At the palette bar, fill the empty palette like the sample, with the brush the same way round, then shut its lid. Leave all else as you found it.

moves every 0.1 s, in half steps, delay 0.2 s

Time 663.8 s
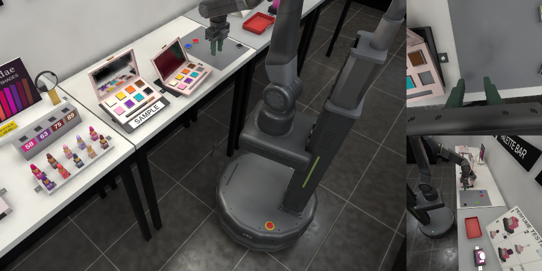C550 R514699535501600501564499576034e564587479

R455514454498486500500
R474516474498490500500
R488510488
R497502496500498502500
hold
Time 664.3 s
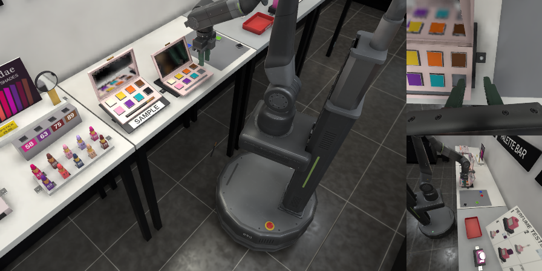C550 R504702524501600500555500583034e560588478

hold
R500500500
hold
R500500500
R500500502
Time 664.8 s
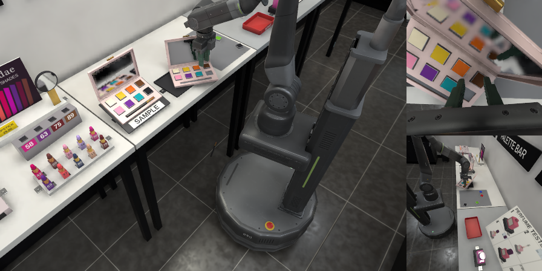C550 R504702524500600500555500583034e561588477

hold
R500500500
hold
hold
hold
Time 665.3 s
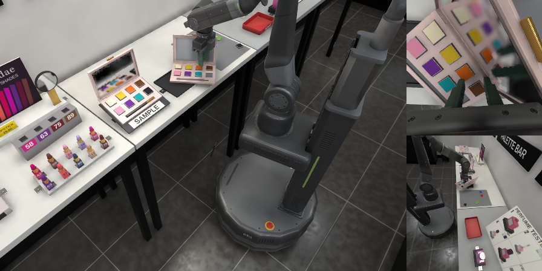C550 R503702524500600500555500583034e560588478

hold
hold
hold
hold
hold
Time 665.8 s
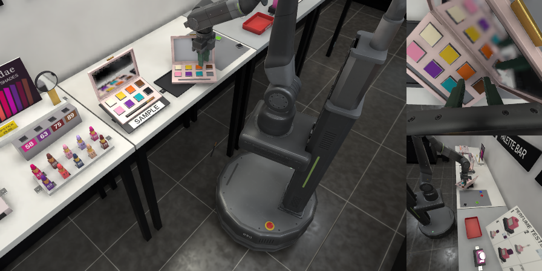C550 R503702524500600500555500583034e560588478

hold
hold
hold
hold
R509504491500516500496
